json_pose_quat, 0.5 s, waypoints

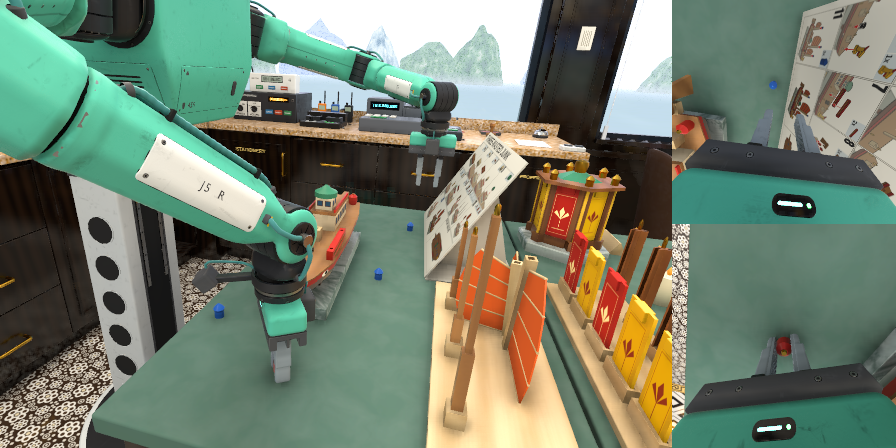R 418 -339 813, 0 0 -100, -54 84 0, 20. L 582 263 948, 0 1 -100, 100 3 0, 33. Base. Camera 586 -742 1200, -22 91 -36, 97 25 4
{"right": {"position": [0.418, -0.339, 0.813], "rotation": [0.000, 0.283, -0.959, -0.001], "gripper": 0.020}, "left": {"position": [0.582, 0.263, 0.948], "rotation": [0.003, -0.698, -0.716, -0.001], "gripper": 0.033}, "base": [0.000, 0.000, 0.000]}

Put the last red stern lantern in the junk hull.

{"right": {"position": [0.416, -0.330, 0.922], "gripper": 0.000}}
